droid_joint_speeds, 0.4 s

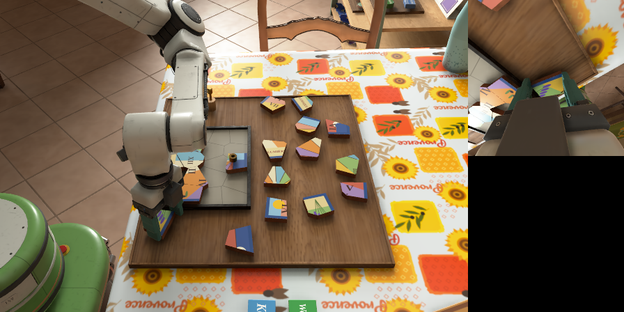R joints -40 50 115 118 -44 -91 -56, 544 -179 34, 0 0 -100, -50 -87 0, 62. Torso joints 491. Base. Camera 730 -780 759, -5 74 -68, 100 3 -4

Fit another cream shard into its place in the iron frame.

[-0.45, 0.06, 0.00, 0.29, -0.05, -0.16, -0.41, 0.44, 0.000, 0.000, 0.000, 0.000]
